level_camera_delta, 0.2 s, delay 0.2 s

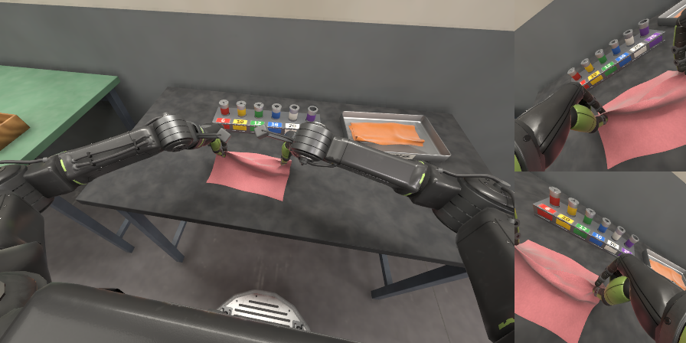R 81 469 411, -17 98 6, 19 -3 98, 0, tips 16 39 124, 17 53 124, 7 45 63, -10 43 57, -22 41 51. L -105 468 442, 19 98 8, -19 11 -98, 0, tips 15 -39 124, 16 -53 125, 6 -45 64, -10 -42 58, -21 -41 52. Base. Head 10 52. Camera 542, 0 79 61, 100 0 0

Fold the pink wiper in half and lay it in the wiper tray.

R500496500500500500501t500506498i500495499m500500501r500500500l501499500 L500496501500500500500t501494498i501506498m500500500r500500500l501501501 B500500500
